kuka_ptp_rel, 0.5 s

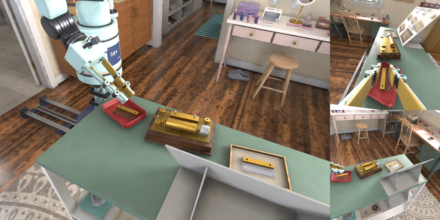R joints 65 45 145 124 56 -11, 482 -421 89, 78 -3 -63, -4 -100 0, 32. Torso joints 165. Base. Camera 872 -965 576, -29 71 -65, 91 41 4

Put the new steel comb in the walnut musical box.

PTP_REL {A1 -8.37, A2 -9.09, A3 -10.90, A4 -18.78, A5 -17.33, A6 2.17}
